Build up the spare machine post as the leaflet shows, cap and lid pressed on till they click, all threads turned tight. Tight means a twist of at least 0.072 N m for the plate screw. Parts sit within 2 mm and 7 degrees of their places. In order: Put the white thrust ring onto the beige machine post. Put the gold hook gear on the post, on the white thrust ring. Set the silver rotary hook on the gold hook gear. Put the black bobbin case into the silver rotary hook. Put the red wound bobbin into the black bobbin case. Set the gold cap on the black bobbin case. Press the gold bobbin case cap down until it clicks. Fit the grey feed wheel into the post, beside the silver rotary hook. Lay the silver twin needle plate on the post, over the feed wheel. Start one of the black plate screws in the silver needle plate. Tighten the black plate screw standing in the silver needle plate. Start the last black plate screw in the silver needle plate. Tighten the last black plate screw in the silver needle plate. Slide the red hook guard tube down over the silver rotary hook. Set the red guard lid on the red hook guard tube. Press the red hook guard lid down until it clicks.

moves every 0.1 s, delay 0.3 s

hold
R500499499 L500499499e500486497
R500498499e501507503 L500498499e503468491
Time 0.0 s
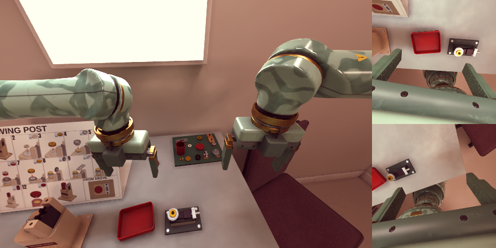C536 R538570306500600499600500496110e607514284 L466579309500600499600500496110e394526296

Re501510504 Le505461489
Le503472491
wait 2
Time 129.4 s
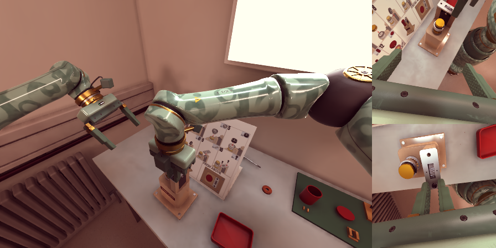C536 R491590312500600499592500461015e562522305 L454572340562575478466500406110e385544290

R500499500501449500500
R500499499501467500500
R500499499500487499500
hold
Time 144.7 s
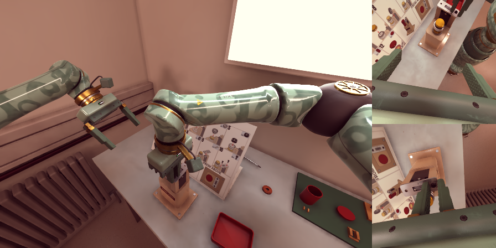C536 R491590312500600499446499416015e563529306 L454571340562575478466500406110e384544290

R500499499500442499500
R500499499500442500500
R500499500500442500500
R501500500500443500500
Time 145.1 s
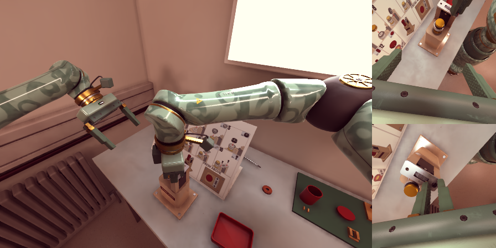C536 R491590312500600499535500406015e563525305 L454571340562575478466500406110e384544290

R500500500500442500500
R500499499500442499500
R500499499500442499500
R500499499500446500500
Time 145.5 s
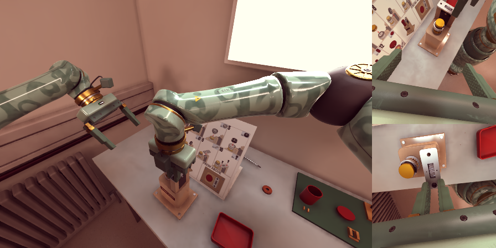C536 R491590312499600499593500463015e562522304 L454571340562575478466500406110e384544290

R501500500500465500500
hold
hold
hold
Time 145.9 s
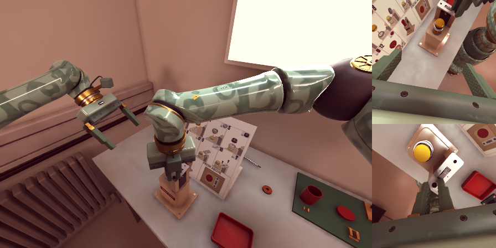C536 R491590312500600499592501539015e562519304 L454571340562575478466500406110e385544290

R500499499500500500486
hold
hold
hold
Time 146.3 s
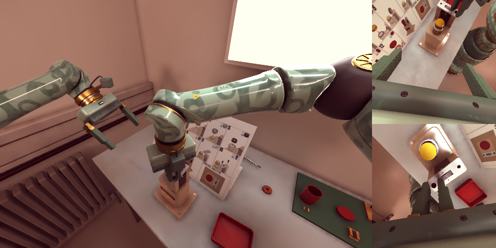C536 R491590312500600499590500543014e562519304 L454571340562575478466500406110e384544290

R500499499500512500500e502504501
R500499499500532500500
R500499499500548501500
R500499499500553501500
R500499499500554501500
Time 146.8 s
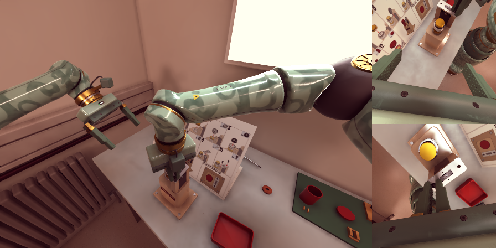C536 R491590312500600499595500532008e562521304 L454572340562575478466500406110e385544290

R500499499500554500500
R500499499500555500500
R500499499500554501500
R500499499500554501500
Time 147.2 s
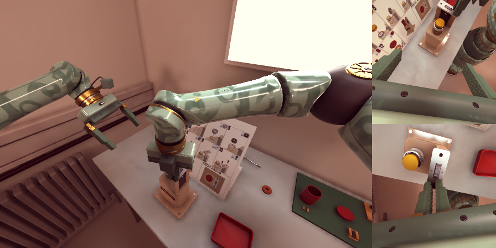C536 R491590312500600500591500459008e562523305 L454572340562575478466500406110e384544290

R499499499500554501500
R500500499500554500500
R500500500500554500500
R500500500500555500500e502511502
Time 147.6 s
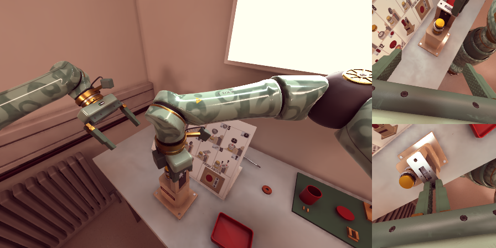C536 R491590312499600500545500411008e563525305 L454572340562575478466500406110e384544290

R500500499500555500500
R500500499500554500500
R500500499500554500500
R500500499500554500500
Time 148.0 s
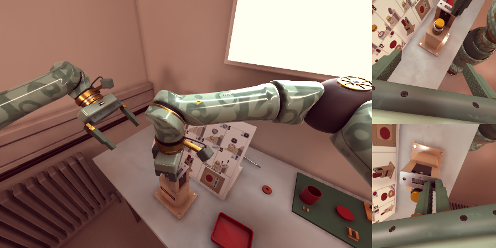C536 R491590313500600500460499408008e563529306 L454572340562575478466500406110e385544290

R500500499500554501500
R500500499500543501500
R500500499500523500500
hold
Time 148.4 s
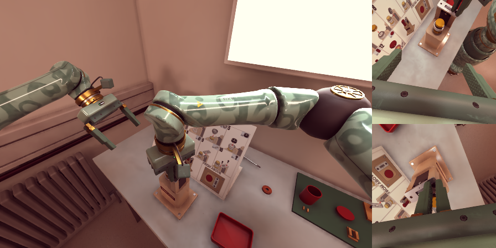C536 R491590312500600500408500462008e564533307 L454572340562575478466500406110e385544290

hold
R500500499500500500510
R500500499500500500507
hold
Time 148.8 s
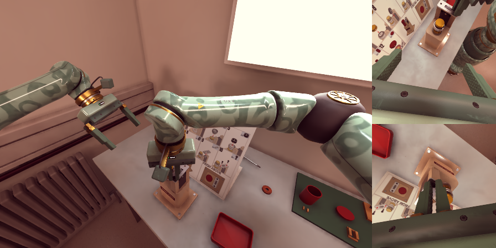C536 R491590312500600500400500491008e564534307 L454572340562575478466500406110e385544290

hold
hold
hold
R506487500500498500500
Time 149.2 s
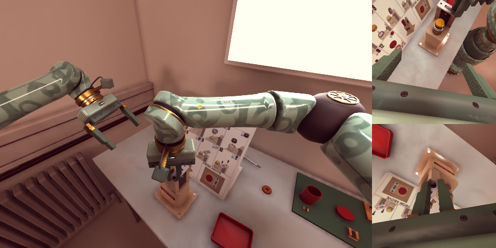C536 R491590312500600500400500491015e564534307 L454572340562575478466500406110e385544290

R515476500500496500503
R530479499500490500500
R543492498500484500500e542496494
R553500499500482500500
R555502499499483499500
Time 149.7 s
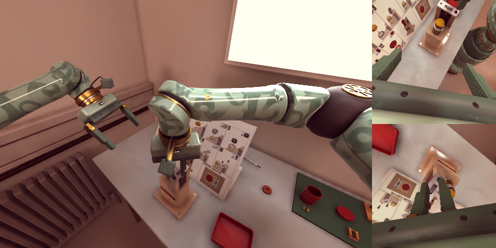C536 R497584312500600500401500484018e570530306 L454572340562575478466500406110e385544290

R549503499499484499500
R542505498500483499500
R543507499500481499500
R549509499500480499500
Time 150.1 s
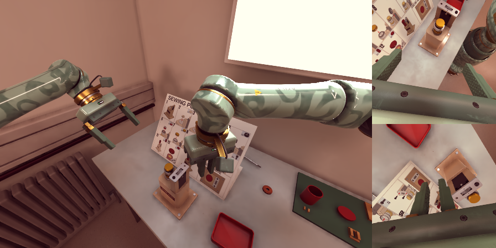C536 R518583312500600499408499460018e590529300 L454571339562575478466500406110e384544290

R553509499500480500500
R555510498500480500500
R555510498500480499500
R555510498500480499500
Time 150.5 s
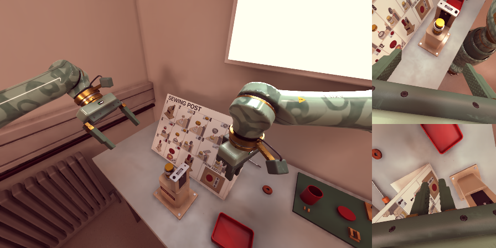C536 R535587311500600500420500439018e603529293 L454571339562575478466500406110e384544290

R555510499500480499500
R555510498500480499500
R555510499500480499500
R555510499500480499500
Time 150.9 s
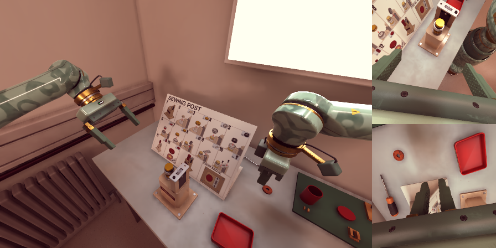C536 R560591311499600500444500417018e623531274 L454571339562575478466500406110e384544290

R555510499500480499500
R555510499500480499500
R555510499500480499500
R556510499500480499500
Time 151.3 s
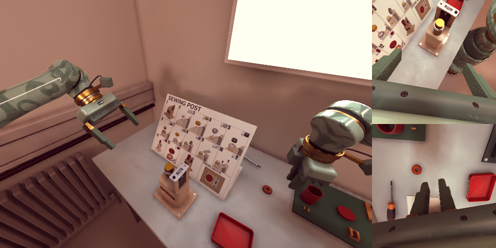C536 R583596311499600501470500405018e633535257 L454571339562575478466500406110e384544290

R556510499500480499500
R555510499500480499500
R555511499500480499500
R556510499500480499500
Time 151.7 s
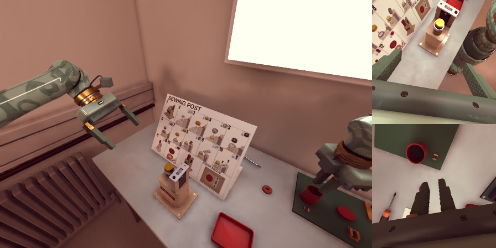C536 R606600310499600501498501400018e637539244 L454571339562575478466500406110e384544290

R555510499500480499500
R555510499500480499500
R555510499500480499500
R554509499500480499500e500498505
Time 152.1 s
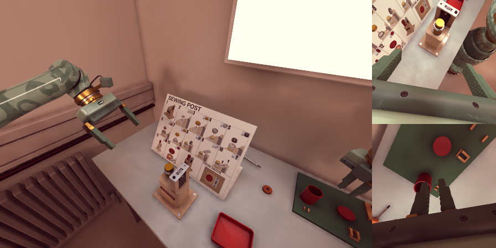C536 R628605310498600501526501404018e638542237 L454571339562575478466500406110e384544290

R547508500500479499500e500496508
R539508500500480499500e499496510
R533515500500486499500
R528522500500492499500
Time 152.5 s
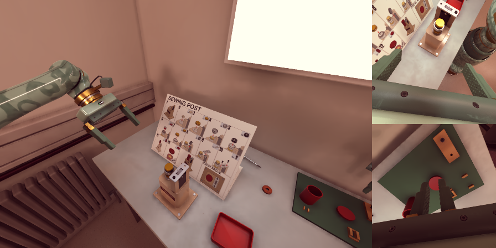C536 R650610310498600501553502415018e638542238 L454571340562575478466500406110e384544290

R519528500500496499500
R510528500
R504519500
hold
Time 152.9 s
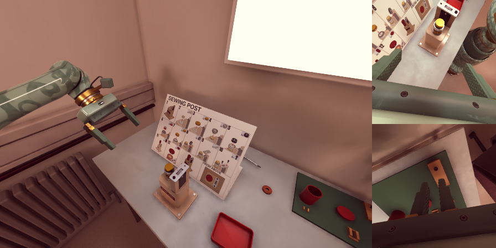C536 R661616310499600501564502424018e637542242 L454571340562575478466500406110e384544290

hold
hold
hold
R500506500
